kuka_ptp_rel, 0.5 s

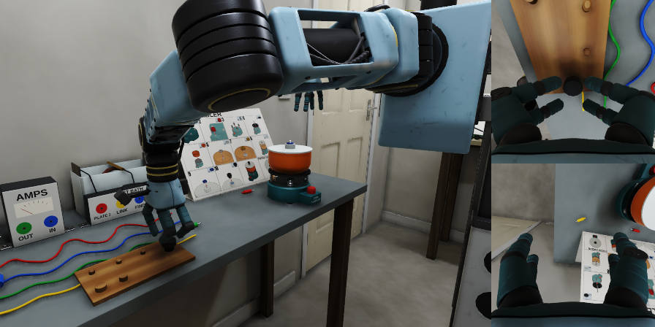R joints 108 63 -92 102 -79 102 130, 459 -296 273, 0 0 -100, 0 100 0, 112, tips 19 -66 131, 19 66 131, -19 66 131, -19 -66 131. L joints 82 76 -103 102 -96 70 13, 430 391 30, 0 0 -100, 97 -24 0, 26, tips 19 21 109, 19 -21 109, -19 -21 109, -19 21 109. Torso joints 688. Base. Camera -31 717 321, 60 -77 -23, -79 -62 -1

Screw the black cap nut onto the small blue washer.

L: PTP_REL {A1 -1.84, A2 -1.26, A3 -0.72, A4 -1.33, A5 -0.75, A6 -2.40, A7 0.30}
L: GRIP(16.0)
L: SET_thumb({thumb_x 0.0, thumb_y -5.0, thumb_z 0.1})
L: SET_index({index_x 0.0, index_y 5.1, index_z 0.1})
L: SET_middle({middle_x 0.0, middle_y 4.6, middle_z 0.2})
L: SET_ring({ring_x 0.0, ring_y -5.1, ring_z 0.1})
